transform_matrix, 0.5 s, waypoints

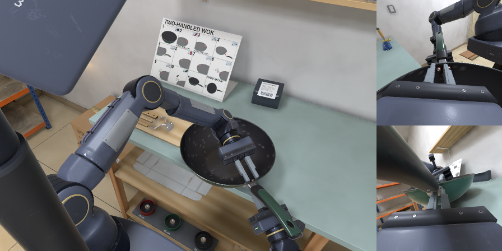R 441 -139 65, 59 76 28, 81 -57 -15, 7. L 457 -117 89, -60 -77 -22, -75 63 -20, 20. Base. Camera -65 -205 746, 64 38 -67, 52 -86 0
right matrix: -0.040 0.806 0.591 0.441 -0.314 -0.571 0.758 -0.139 0.948 -0.155 0.276 0.065; gripper: 0.007
left matrix: -0.293 -0.746 -0.598 0.457 -0.041 0.635 -0.772 -0.117 0.955 -0.201 -0.216 0.089; gripper: 0.020
base: 0.000 0.000 0.000

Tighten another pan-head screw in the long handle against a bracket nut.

right matrix: -0.042 0.809 0.587 0.441 -0.315 -0.568 0.760 -0.137 0.948 -0.153 0.279 0.067; gripper: 0.005
left matrix: 0.517 -0.706 -0.485 0.461 -0.514 0.197 -0.835 -0.121 0.684 0.681 -0.261 0.088; gripper: 0.013
